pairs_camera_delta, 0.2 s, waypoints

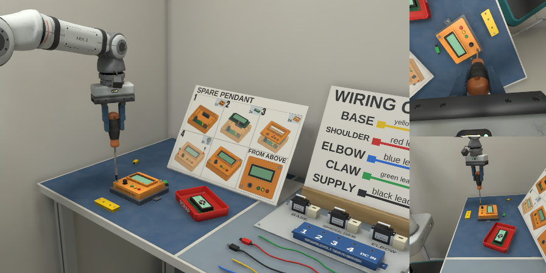R -255 -29 1181, -3 95 32, -90 12 -42, 32. Camera 566, 2 -95 -32

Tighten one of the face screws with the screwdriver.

position x=+0 y=+0 z=+0 rotation rx=+0.7 ry=-28.4 rz=-9.7 grip=-10
